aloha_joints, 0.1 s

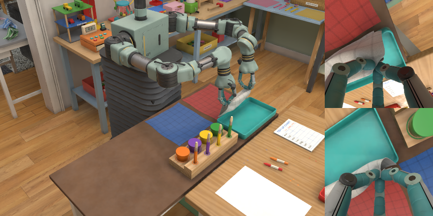R joints 88 11 -84 82 -143 114 7, 571 -16 126, 22 -3 -97, -88 -44 -19, 2, tips 0 -6 145, 7 8 143, -8 7 142. L joints 86 35 -80 89 -137 108 105, 592 182 125, 22 -2 -97, 8 100 0, 1, tips 0 1 145, 13 -8 143, -7 -6 143. Torso joints 262. Base. Camera 1139 -1188 1009, -52 62 -59, 77 63 -1
[1.493, 0.607, -1.393, 1.559, -2.399, 1.879, 1.827, 0.01, 0.000, 0.001, 0.145, 0.013, -0.008, 0.143, -0.007, -0.006, 0.143, 1.538, 0.185, -1.460, 1.433, -2.497, 1.995, 0.119, 0.01, 0.000, -0.006, 0.145, 0.007, 0.008, 0.143, -0.008, 0.007, 0.142, 0.262, 0.000, 0.000, 0.000]

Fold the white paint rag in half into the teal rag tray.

[1.468, 0.576, -1.384, 1.487, -2.420, 1.821, 1.815, 0.00, 0.000, -0.011, 0.137, 0.002, -0.001, 0.137, 0.004, 0.002, 0.136, 1.519, 0.178, -1.462, 1.373, -2.520, 1.936, 0.100, 0.05, 0.000, 0.012, 0.134, -0.011, -0.006, 0.129, 0.008, -0.004, 0.131, 0.262, 0.000, 0.000, 0.000]
